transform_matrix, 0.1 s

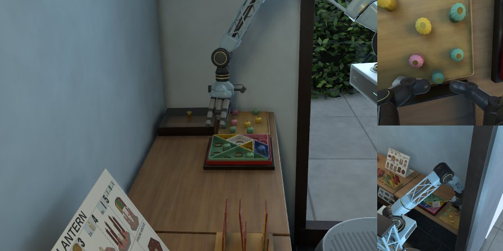R 662 -272 847, 3 9 -100, 34 93 10, 33, tips 0 -29 158, 30 124 157, 0 27 160, -30 123 159. Base. Camera 762 1536 1551, 3 -93 -37, -100 0 -6
matrix: -0.939 0.344 0.026 0.662 0.345 0.934 0.092 -0.272 0.008 0.095 -0.995 0.847; gripper: 0.033; thumb: 0.000 -0.029 0.158; index: 0.030 0.124 0.157; middle: 0.000 0.027 0.160; ring: -0.030 0.123 0.159
base: 0.000 0.000 0.000

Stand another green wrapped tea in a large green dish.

matrix: -0.939 0.343 0.028 0.662 0.344 0.935 0.088 -0.271 0.004 0.093 -0.996 0.847; thumb: 0.000 -0.030 0.158; index: 0.030 0.125 0.157; ring: -0.030 0.125 0.157
